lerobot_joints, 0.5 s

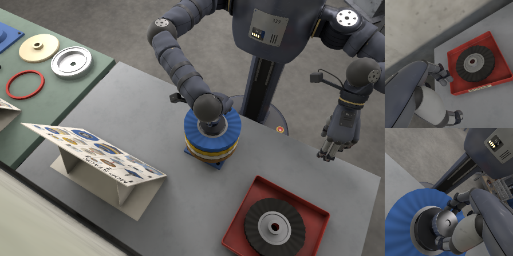R joints 97 9 -94 67 128 -112 -123, 476 -28 212, -1 1 -100, -99 -12 1, 47, tips 15 14 125, 23 77 126, 6 75 126, -10 40 66, -21 39 60. L joints 75 74 -51 131 69 -96 63, 450 311 271, 0 0 -100, -98 -22 0, 57, tips 15 -11 124, 24 -82 125, 6 -83 126, -10 -40 66, -21 -40 59. Torso joints 666. Base. Camera 948 176 994, -44 -27 -86, -48 88 -3
{"right_j1.pos": 96.6, "right_j2.pos": 8.7, "right_j3.pos": -93.7, "right_j4.pos": 66.7, "right_j5.pos": 128.0, "right_j6.pos": -112.4, "right_j7.pos": -123.0, "right_grip.pos": 49, "right_thumb_x.pos": 15.2, "right_thumb_y.pos": 14.1, "right_thumb_z.pos": 124.8, "right_index_x.pos": 23.4, "right_index_y.pos": 76.7, "right_index_z.pos": 125.7, "right_middle_x.pos": 6.0, "right_middle_y.pos": 75.4, "right_middle_z.pos": 126.2, "right_ring_x.pos": -9.9, "right_ring_y.pos": 40.5, "right_ring_z.pos": 66.0, "right_little_x.pos": -21.4, "right_little_y.pos": 39.2, "right_little_z.pos": 59.5, "left_j1.pos": 75.3, "left_j2.pos": 73.7, "left_j3.pos": -51.4, "left_j4.pos": 131.0, "left_j5.pos": 68.6, "left_j6.pos": -95.8, "left_j7.pos": 62.6, "left_grip.pos": 59, "left_thumb_x.pos": 15.1, "left_thumb_y.pos": -10.8, "left_thumb_z.pos": 124.4, "left_index_x.pos": 24.0, "left_index_y.pos": -82.4, "left_index_z.pos": 125.4, "left_middle_x.pos": 6.3, "left_middle_y.pos": -82.8, "left_middle_z.pos": 125.6, "left_ring_x.pos": -10.3, "left_ring_y.pos": -40.2, "left_ring_z.pos": 65.6, "left_little_x.pos": -21.3, "left_little_y.pos": -39.6, "left_little_z.pos": 59.2, "t1.pos": 666.2, "forward.pos": 0.0, "left.pos": 0.0, "turn_left.pos": 0.0}

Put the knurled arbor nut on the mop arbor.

{"right_j1.pos": 96.3, "right_j2.pos": 16.0, "right_j3.pos": -93.1, "right_j4.pos": 72.5, "right_j5.pos": 132.2, "right_j6.pos": -99.5, "right_j7.pos": -102.0, "right_grip.pos": 29, "right_thumb_x.pos": 17.8, "right_thumb_y.pos": 49.1, "right_thumb_z.pos": 114.7, "right_index_x.pos": 22.1, "right_index_y.pos": 59.2, "right_index_z.pos": 121.5, "right_middle_x.pos": 5.9, "right_middle_y.pos": 57.4, "right_middle_z.pos": 119.5, "right_ring_x.pos": -9.9, "right_ring_y.pos": 40.5, "right_ring_z.pos": 63.0, "right_little_x.pos": -20.9, "right_little_y.pos": 39.2, "right_little_z.pos": 56.4, "left_j1.pos": 75.3, "left_j2.pos": 73.5, "left_j3.pos": -51.5, "left_j4.pos": 131.1, "left_j5.pos": 68.5, "left_j6.pos": -96.0, "left_j7.pos": 62.8, "left_grip.pos": 59, "left_thumb_x.pos": 15.2, "left_thumb_y.pos": -10.3, "left_thumb_z.pos": 124.3, "left_index_x.pos": 24.0, "left_index_y.pos": -82.2, "left_index_z.pos": 125.4, "left_middle_x.pos": 6.3, "left_middle_y.pos": -83.7, "left_middle_z.pos": 125.6, "left_ring_x.pos": -10.4, "left_ring_y.pos": -40.2, "left_ring_z.pos": 65.6, "left_little_x.pos": -21.0, "left_little_y.pos": -39.6, "left_little_z.pos": 59.3, "t1.pos": 666.9, "forward.pos": 0.0, "left.pos": 0.1, "turn_left.pos": 0.0}
